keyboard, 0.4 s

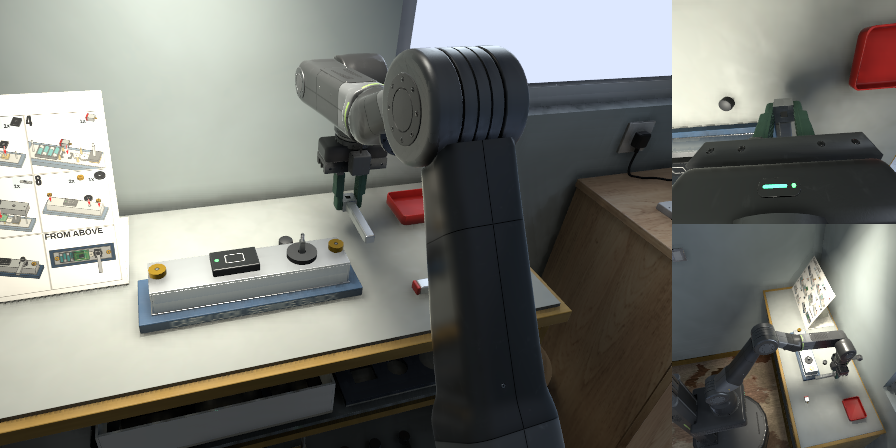R 57 502 786, 0 100 -1, 95 0 31, 26. Base. Camera 587, 4 58 82, 100 -7 0

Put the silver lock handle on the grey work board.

> d19 f47 w39 x25
